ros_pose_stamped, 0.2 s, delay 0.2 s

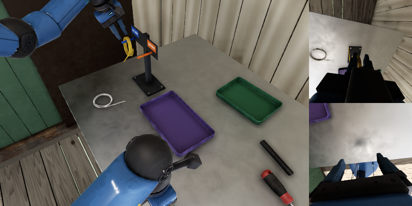R 521 77 981, 4 9 -100, 36 -93 -7, 94. L 522 714 1056, 32 11 -94, 88 32 34, 22. Base. Camera 491 -125 1521, 13 68 -73, 98 -21 -3
right_pose: {position: {x: 0.5205, y: 0.0768, z: 0.9809}, orientation: {x: -0.982, y: -0.183, z: -0.027, w: 0.040}}
right_gripper: {position: 0.0940}
left_pose: {position: {x: 0.5223, y: 0.7139, z: 1.0557}, orientation: {x: 0.567, y: 0.805, z: 0.142, w: 0.101}}
left_gripper: {position: 0.0217}
base: {forward: 0.0000, left: 0.0000, turn_left: 0.000}

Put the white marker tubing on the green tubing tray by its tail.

right_pose: {position: {x: 0.5198, y: 0.0769, z: 0.9813}, orientation: {x: -0.982, y: -0.183, z: -0.028, w: 0.040}}
left_pose: {position: {x: 0.4556, y: 0.6993, z: 1.0614}, orientation: {x: 0.598, y: 0.782, z: 0.144, w: 0.098}}
